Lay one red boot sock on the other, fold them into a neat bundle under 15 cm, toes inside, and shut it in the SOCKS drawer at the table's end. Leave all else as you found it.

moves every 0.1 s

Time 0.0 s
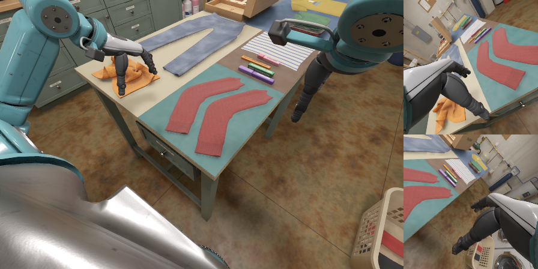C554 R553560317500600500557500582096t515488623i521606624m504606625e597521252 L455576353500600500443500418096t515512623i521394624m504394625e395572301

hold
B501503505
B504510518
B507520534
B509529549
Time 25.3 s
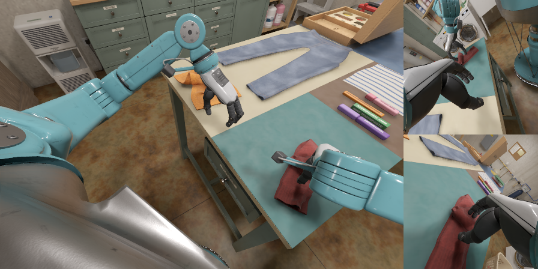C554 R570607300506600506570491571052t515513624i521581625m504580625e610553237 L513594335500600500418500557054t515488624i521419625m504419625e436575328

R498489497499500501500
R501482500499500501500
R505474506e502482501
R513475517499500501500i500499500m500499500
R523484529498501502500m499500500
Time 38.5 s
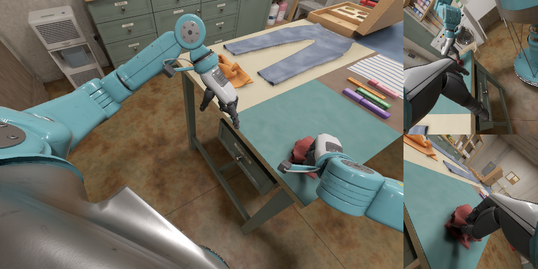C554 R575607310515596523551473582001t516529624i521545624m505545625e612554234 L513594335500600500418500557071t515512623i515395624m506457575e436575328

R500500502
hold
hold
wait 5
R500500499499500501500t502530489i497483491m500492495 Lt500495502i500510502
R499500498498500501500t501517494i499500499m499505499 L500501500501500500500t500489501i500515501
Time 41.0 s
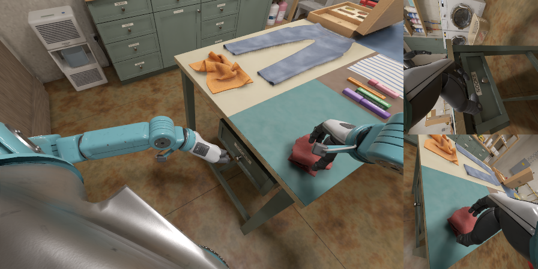C554 R573595307501600500528500596065t515507624i521587625m504587625e616543230 L513630328539572558417501555025t516481606i517426607m506457574e407589299

R507497509499481501500t500499500i500501500m500501500 L502521494512503491500
R508498509500481500500t500494500i500506500m500506500e504494492 L503520494511504491500
R508499509500482500500t500498500i500501500m500502500e504494492 L503518495511504491500
R509500509500482500500t500493500i500507500m500507500e502496495 L503517495511505491500
R508501508500481500500t500498500i500502500m500502500 L504517496511505491500
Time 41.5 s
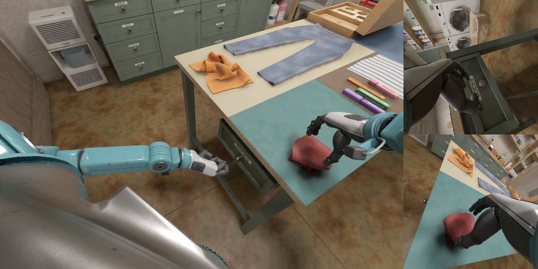C553 R577595312500600500493500600080t515499624i521594625m504594626e618541227 L515640326554551567422501562025t516481606i517426607m506457574e405591293

R507501508500481500500t500494500i500506500m500506500 L505516497511505491500
R506501507500482500500t500498500i500502500m500502500 L505515496510506491500
R505501506500482500500t500493500i500507500m500507500 L505514498510507491500
R505502505500481500500t500498500i500502500m500502500 L506513499510507492500
R504503505500481500500t500494499i500505499m500507500 L507512500509508492500
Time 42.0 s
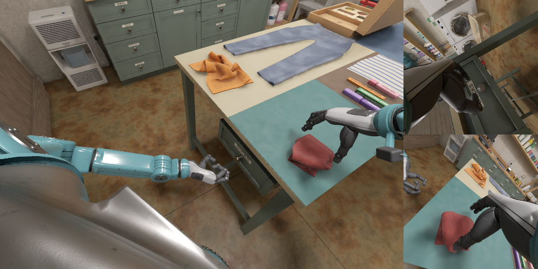C554 R580596315500600499460500591092t515493624i521600626m504600626e618542227 L519647324568528568430501571025t516481606i517426607m506457574e410591299

R503502503501481500500t500495499i500505499m500506500 L509512501508509492500
R502502501501481500500 L510509504507511492500
R501503500500481500500 L512507506505512493500
R500504500500481500500 L512505508504512494500
R499504500500483500500 L512503508504512495500
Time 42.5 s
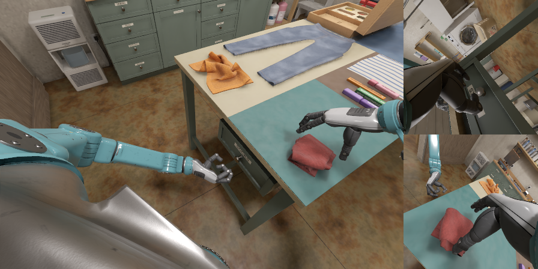C554 R580597316499600500431499572096t515488623i521606624m504606626e616546231 L525650327584510554446500584025t516481606i517426607m506457574e422592308

R499502500500489499500e497500506 L508502505502508498500
hold
L500500500500500500500
hold
hold
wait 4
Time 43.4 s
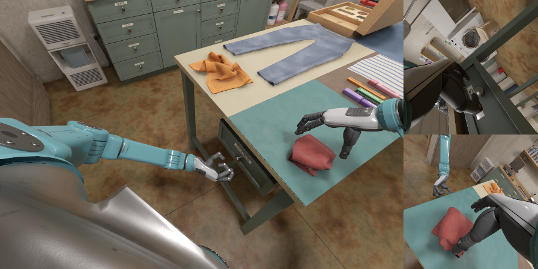C554 R580597316500600500426500568096t515488623i521606624m504606626e615546232 L527650327586509550450500587025t516481606i517426607m506457574e426592310

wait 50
R501502500 L501500501
R504512501500501500500 L509501505
R506523501500502500500 L517502510e518501506
R505530501 L521502512
R502530501 L521500511
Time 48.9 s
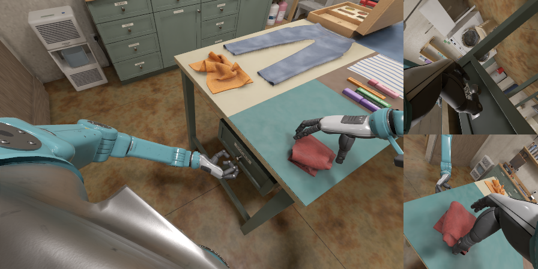C554 R582605316500600500428500569096t515488623i521606624m504606626e614550232 L532651331586508550450500587025t516481606i517426607m506457574e433592312

R500525500 L517500509
R500518499 L512500507
R500510500 L506500504
hold
R500502500
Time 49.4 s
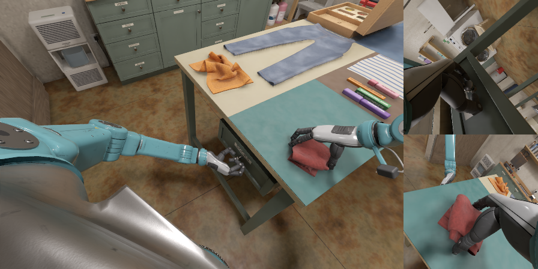C553 R582613317500600501428499569096t515488623i521606624m504605625e613555233 L538651334586509550450500587025t516481606i517426607m506457573e438593313

Rt500507501i500493501m500498500 Lt501497500i500502500
Rt500512501i500487501m500492500 Lt501495500i500505500
Rt500515501i500485501m500488500
Rt500513500i500488500m500488500 Li500505500
Rt500512500i500488500m500487500 Li501505500
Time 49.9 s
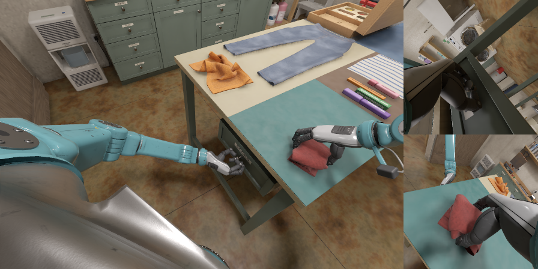C553 R582613317500600501427499569073t515504624i521588625m504595625e613555233 L538651334586509550450500587017t517476606i517432607m506457573e438593313

Rt500513500i500488500m500488500 L502500502t500498500
Rt500514500i500488500m500488500 Lt500497500i500505500
Rt500513500i500488500m500488500 Lt501496500i500499500
Rt500511500i500489500m500488500 Lt501496500
Rt500509500i500495500m500488500 Lt500498500
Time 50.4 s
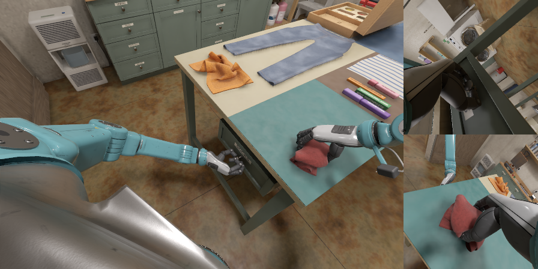C553 R582613317500600500428500569041t515518625i521573626m504576625e613555233 L538651334586509550450500587013t518472607i518433608m506457573e438593313

Rt500502500i500495500m500495500 Lt500496498i501507498m500499500
Rt501504500m500495500 Lt501490495i502514494m500500497
Rt501505500 Lt501485493i503517492
Rt501506499i500496499m500498500 Lm500500497
Rt501518496i499488497m500495498 Lt501484493i503515493m500500497
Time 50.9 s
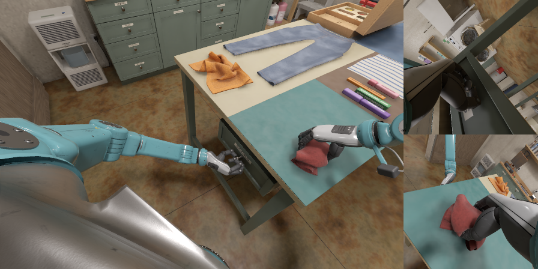C553 R582613317500600500427500569033t515521625i521569625m504571625e613555233 L538651334586509550450500587009t518471606i518437607m506456569e438593313

Rt502527492i499483495m500492497 Lm500500497
Rt502520495i499487497m500493498 Lm500500497
Rt501508498i500494499m500496500 Lm500500497
Rt500501500i500498500m500499501
Rt500500501 Lm500500497
Rt500499501i500499501
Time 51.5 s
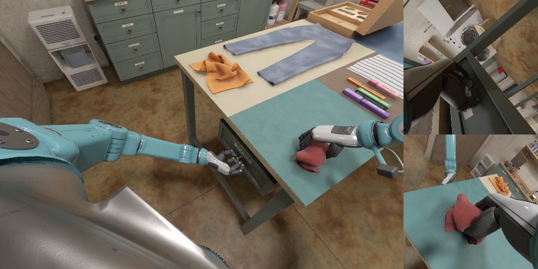C553 R582613316500600500427500569015t515533623i521560624m504565624e613555233 L538651334586509550450500587009t518470606i519436607m506456564e438593313

Rt500499501i500500501
Rt500498501
Rm500499500 L500500501
Rt500499500 L495500498
Ri500501500 L487500493
Rt500499500 L478500488
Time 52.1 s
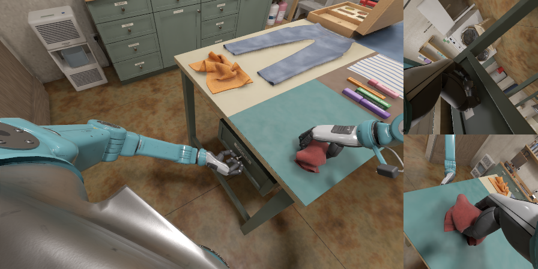C554 R582613316500600500427500569018t516530624i521561625m504565625e613555233 L536651333586509550450500586009t518470607i519436608m506456563e436593313

Rt500499501 L469500483
Rm500500501 L463500480
L461500479
L460500478i502516490m500499500
Rm500499500 L459500478
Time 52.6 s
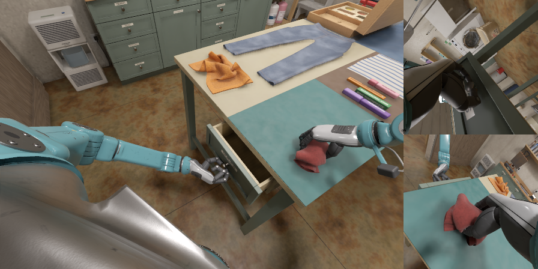C554 R582613317500600500427500569019t516530624i521563625m504565625e613555233 L521651324586508550450500586009t519470607i521437609m506456563e422591309

L459500478t501483491i500518490e470487493
R500502499 L459501477
R500495499 L460499477
R500486498 L460497478
R499475499e504485499 L461496479
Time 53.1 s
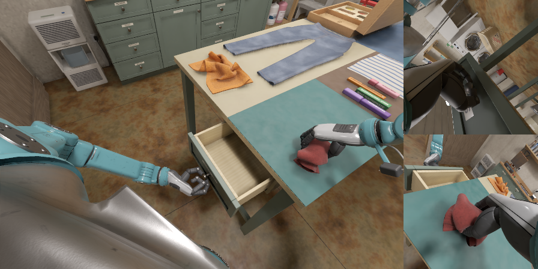C554 R582611316500600500427500569020t516528625i521563625m504565626e613553232 L503652314586509550450500586008t517469608i519437609m506455563e409586304

R499470500 L463496480t502483490i502519489
R499470500 L468496482
R499475499 L474496486
R499484499 L483496491
L490496495
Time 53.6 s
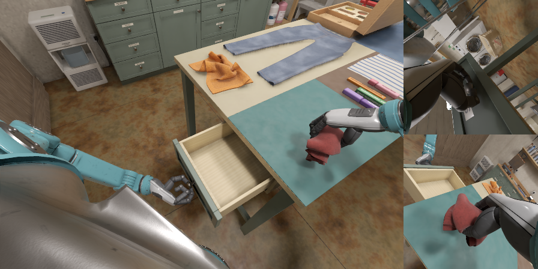C554 R582598316500600500427500569021t516528625i521563625m504565626e615547232 L491652307586509550450499586008t517469608i519437609m506455563e402582301

hold
hold
hold
hold
R498500499
hold
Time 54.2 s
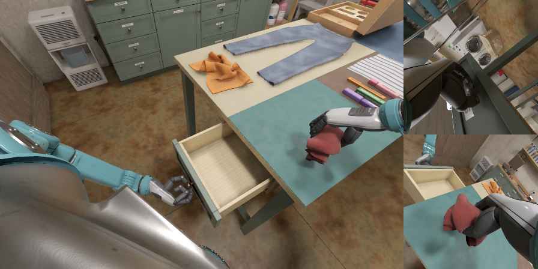C554 R581598316500600500427500569021t516528625i521563625m504565626e615547232 L490652306586509550450499586008t517469608i519437609m506455563e402582301

R499499499
hold
hold
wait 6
R487500500500502500500 L497496499t501489495i501512494
R474500501500503500500 L499496500t500498499i500502499
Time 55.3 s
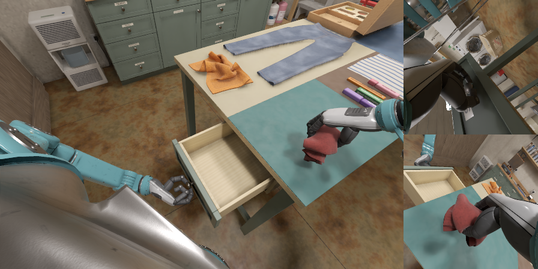C554 R578598316500600500429500570021t516528625i521563625m504565626e615547232 L491652307586509550450499586008t517469608i518437609m506455563e402582301

R464500503500504500500 L500496500t500501500i500499500
R459501504500505500500e494493512 Lt500502500i500499500
R455502504500506500500 Lt500502500i500499500
R451502504500506500500 Lt499502500i500499500
R449501505501506500500 Lt499506500i499494498m500501503
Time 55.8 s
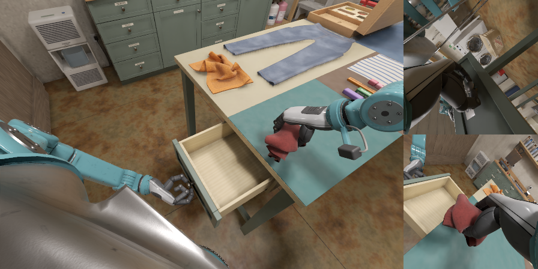C554 R555598318501600500436501577021t516528625i521563625m504565626e610544240 L491651307586508550450500587013t517473608i518433610m506455563e402582301

R449502505500507500500 Lt497511498i498489497m500501506
R449502505500507501500 Lt499509498i498490497
R449504504500506501500e476498525 Lt500504498i499496499m500500506
R451510504500506500500 Li499501500m500500506
R454517504501506500500 Lt501499500
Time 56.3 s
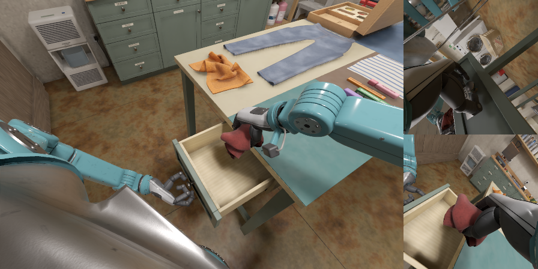C554 R528602321501600500445501584021t515528625i521563625m504565626e598543253 L491651307586509550450500587026t516481606i516425607m506456572e402582302

R461529503501505501500
R470538503500504501500 Lm500500501
R482545502500503500500
R491549501e485528501
R497551500e488527498
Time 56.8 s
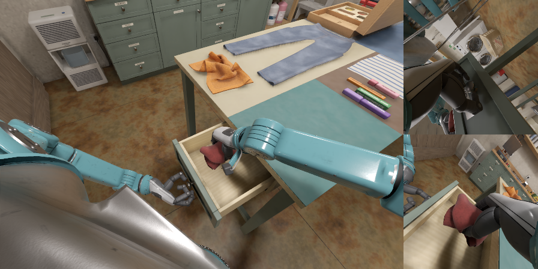C554 R516625322500600500450500587021t515528625i521563625m504565626e586557259 L491651307586509550450500587025t517481606i516425607m506456574e402582301

R499550500
R500548500
R500544500e487535490
R500537500e487537486
R500531499e487533485
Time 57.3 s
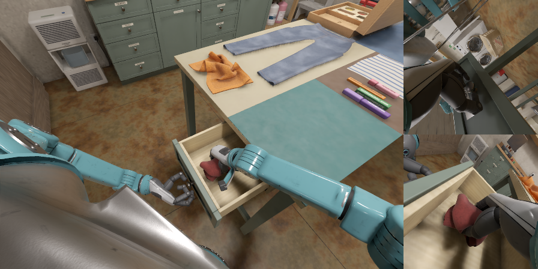C554 R516648322500600500450500587021t515528625i521563625m504565626e579575254 L491651307586509550450500587025t517481606i516425607m506456574e402582301

R501524500e488525488
R500518500i500499501e490519491 L500500500
R500510500t499491502i501509503m500509502e495511495
Rt499473501i501529502m500524502e499504498
Rt500465499i500538499m500537500
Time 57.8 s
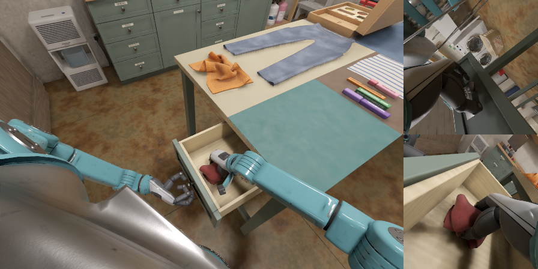C553 R516654322500600501450499586052t514512627i522579628m504579627e575583250 L491651307586509550450500587025t517481606i516425607m506456574e402582302

Rt501469497i500533497m500532499
Ri499526493m500529496
Ri500510497m500520496
Ri500501499m500513496
Ri500497501m500501500
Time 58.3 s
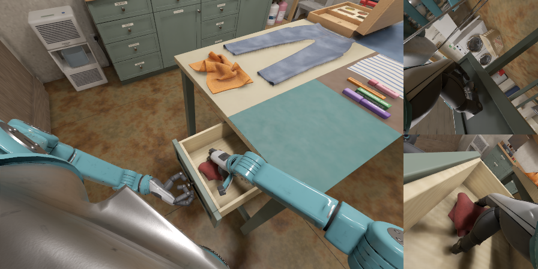C554 R516655321500600500450500587096t516488623i521607624m504616623e575583250 L491651307586509550450500587025t517481606i516425607m506456574e402582301

Rm500493502
Rm500491502
hold
Rm500497501
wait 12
Rm500499500
hold
hold
hold
hold
hold
hold
hold
Rm501499500
hold
hold
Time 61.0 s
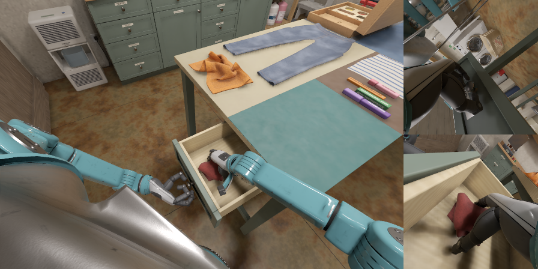C554 R516654321500600500450500587096t516488623i521606624m504606625e575583250 L491651307586509550450500587025t517481606i516425607m506456574e402582302

Rm499500500
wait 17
R501501500
hold
hold
hold
Rm501500500
hold
R500497500
R500489500e502501497
R500480501e505501497
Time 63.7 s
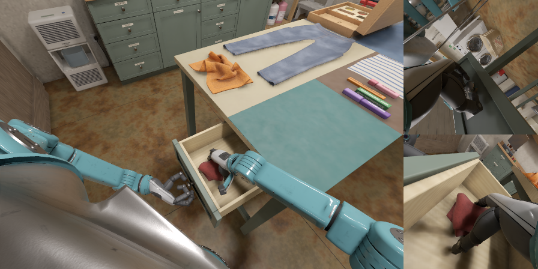C554 R516653321500600500450500587096t516488623i521606624m505606625e575583250 L491651307586509550450500587025t517481606i516425607m506456574e402582301

R500473500e508495500
R500467500
R501461499m499500500
R501459497
R503458496
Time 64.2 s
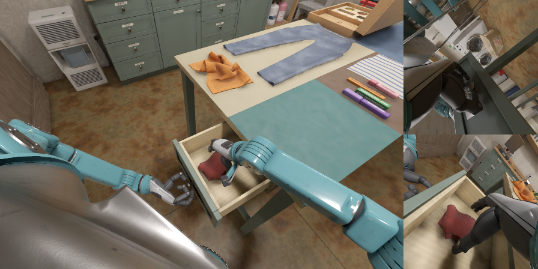C554 R517634321500600500450500587096t516488623i521606624m504606625e581578251 L491651307586509550450500587025t517481606i516425607m506456574e402582302

R503460494
R503465493
R503474495
R502487498
R501496500
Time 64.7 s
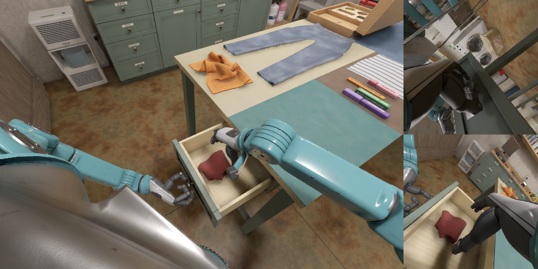C554 R518619318500600500450500587096t516488623i521606624m504606625e587572251 L491651307586509550450500587025t517481606i516425607m506456574e402582302

R500500500
hold
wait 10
R501498500 L501500501
R504492497e506493500 L507500505
R508485494 L515500509
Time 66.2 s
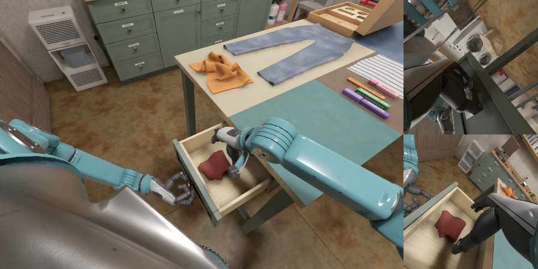C554 R519617318500600500450500587096t516488623i521606624m504606625e588571251 L492651308586509550450500587025t517481606i516425607m506456573e403582302

R512479492 L523500513m500500501
R515475492 L532500520
R520474490 L539500524
R524474488 L542500525e525511513
R529477487 L543499526m500500504e528510514
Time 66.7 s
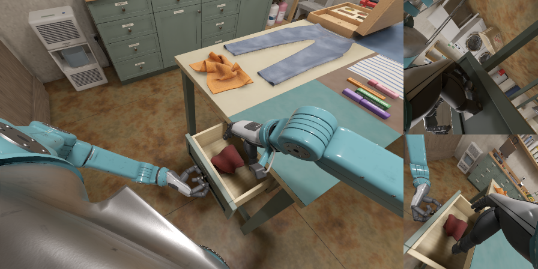C553 R528604313500600501450499587096t516488623i521606624m504606625e598564248 L506651315587508549451500587025t517481606i516425607m506456571e411587306

R534481487 L543500526m500499505
R535486488 L543499526m500499506
R534491489 L543499526
R530493491 L543499526m499499506
R527494491 L542499525m499499507
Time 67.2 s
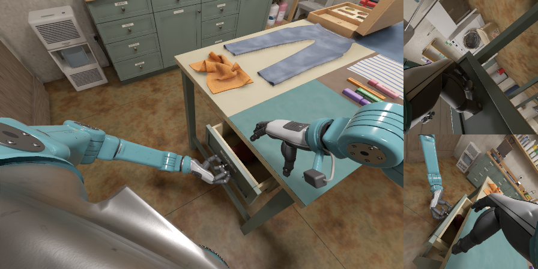C553 R545597306500600501450500587096t516488623i521606624m504606625e610560236 L525651327587508549451500587025t517481606i516425607m506456572e426591311

R522495493e512492484 L538499522
R517497495 L534499519m500500507
R510499497 L529499516
L523499513
L515499508
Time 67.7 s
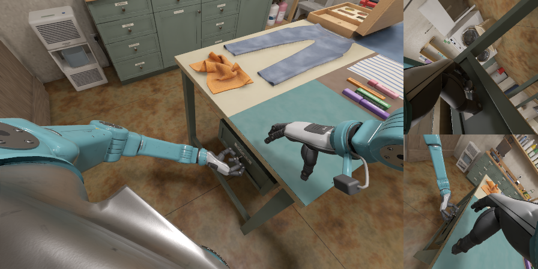C553 R553595304500600500450500587096t516488623i521606624m504606625e614558230 L538651334587508549451500587024t517481606i516425607m506458572e439594313

L513499509
Lm500498508
hold
Lm499498510
Lm499497510
R503501502
Lm500497511
R503502502
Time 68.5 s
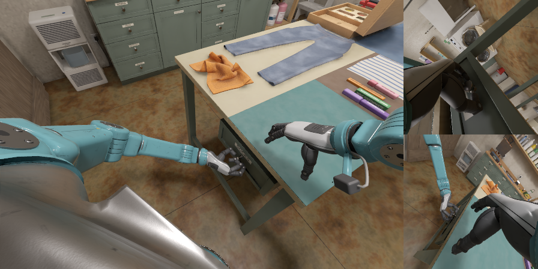C553 R553595304500600500450500587096t516488623i521606624m504606625e614558231 L538651334587508548451500587024t517481606i516425607m506458571e440594313

Lm499497512
Lm499496512
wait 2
Lm499496512
L512499507t500501500i500499500
L503499502
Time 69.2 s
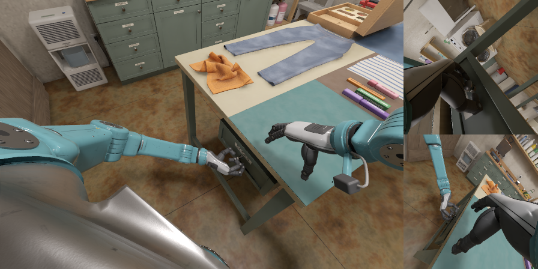C553 R553595304500600500450500587096t516488623i521606624m504606625e614558230 L538651334587508549451500587025t517481606i516425607m506457574e439593313

L492499495t500502500i500498500m500496512
L480500487
R500499500 L467500483t499503501i499498500m500500503e469494496
L460500483m500502492
L460500485t499503502i499498502m500503490
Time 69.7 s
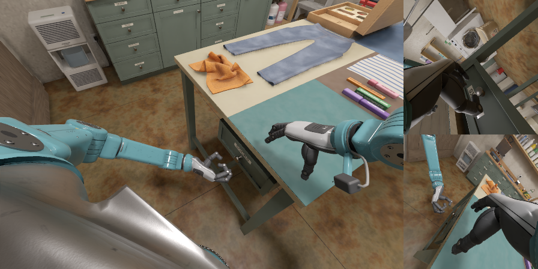C554 R553595304500600500450500587096t516488623i521606624m504606625e614558230 L522651327586509550450500587030t516484607i516422608m506455580e426591311

L465500489
L471500492
L484500496
L495500498
hold
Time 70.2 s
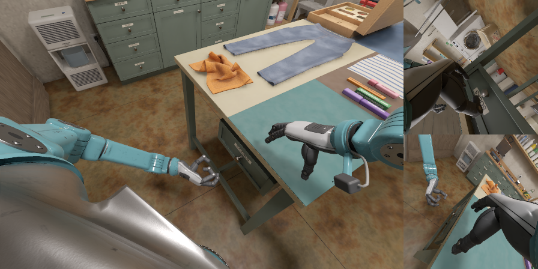C554 R553595304500600500450500587096t516488623i521606624m504606625e613558230 L512651324586509550450500587032t516486609i515421609m506457575e417588309

L500500500
hold
hold
hold
hold
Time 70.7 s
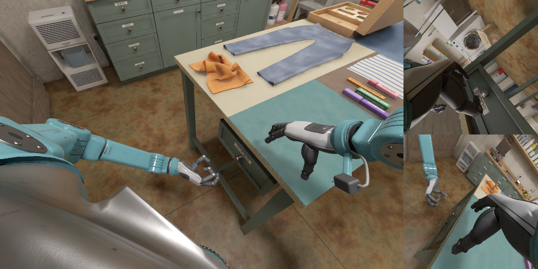C554 R553595304500600500450500587096t516488623i521606624m504606625e613558230 L512651324586509550450500587032t516486609i515421609m506457575e417588309

hold
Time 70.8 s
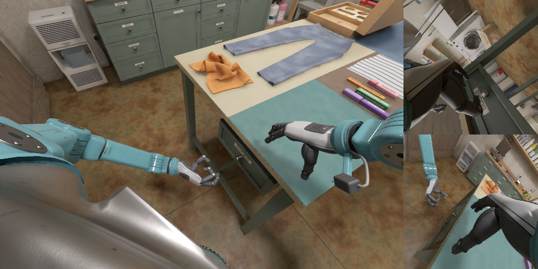C554 R553595304500600500450500587096t516488623i521606624m504606625e613558230 L512651324586509550450500587032t516486609i515421609m506457575e417588309

hold
hold
hold
hold
hold
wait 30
done
